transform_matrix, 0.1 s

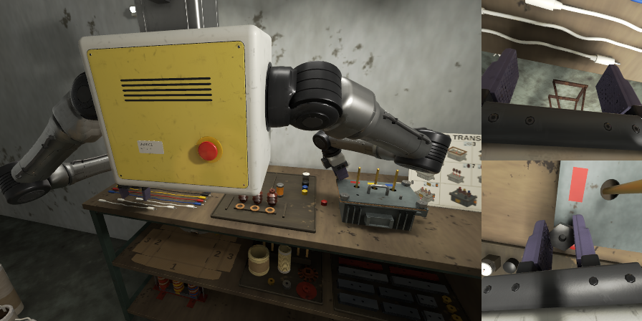R 486 -391 136, 11 -43 -90, -97 -25 1, 27. L 311 441 61, 0 0 -100, 0 -100 0, 94. Base. Camera -451 -207 573, 90 22 -38, 22 -97 -4
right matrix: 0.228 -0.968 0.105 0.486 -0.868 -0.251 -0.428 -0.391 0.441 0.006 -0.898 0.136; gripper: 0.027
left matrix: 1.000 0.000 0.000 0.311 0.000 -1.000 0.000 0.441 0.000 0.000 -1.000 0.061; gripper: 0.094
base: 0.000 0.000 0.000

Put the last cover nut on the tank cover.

right matrix: 0.228 -0.968 0.106 0.486 -0.868 -0.251 -0.427 -0.390 0.440 0.005 -0.898 0.134; gripper: 0.001
